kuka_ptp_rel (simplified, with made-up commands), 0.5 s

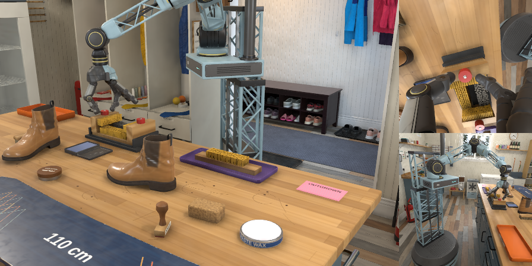R joints -75 61 -64 102 63 63 146, 623 361 121, -1 -1 -100, -93 -36 1, 45, tips 0 -35 176, 30 125 157, 0 33 178, -30 125 157. Torso joints 634. Base. Camera 648 2029 530, -23 -92 -31, -97 25 -1

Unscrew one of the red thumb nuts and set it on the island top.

PTP_REL {A1 0.15, A2 0.25, A3 0.41, A4 0.14, A5 0.34, A6 -0.43, A7 -0.23}
GRIP(45.0)
